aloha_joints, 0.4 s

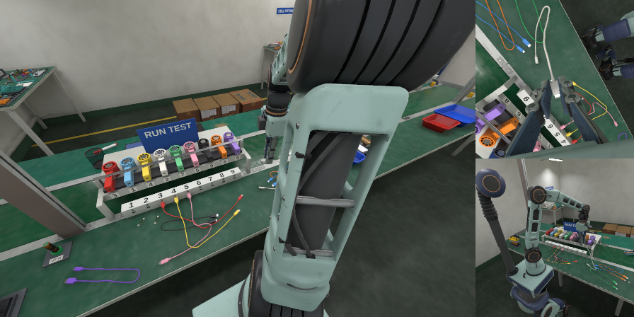R joints 36 9 6 109 -1 61 -101, 388 -211 284, 1 0 -100, -95 32 -1, 15. Torso joints 324. Base. Camera -4 99 717, 67 -32 -67, -43 -90 0
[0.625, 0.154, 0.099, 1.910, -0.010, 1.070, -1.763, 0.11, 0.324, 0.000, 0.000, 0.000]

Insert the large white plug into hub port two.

[0.604, 0.139, 0.085, 1.597, -0.009, 1.405, -1.631, 0.05, 0.324, 0.000, 0.000, 0.000]
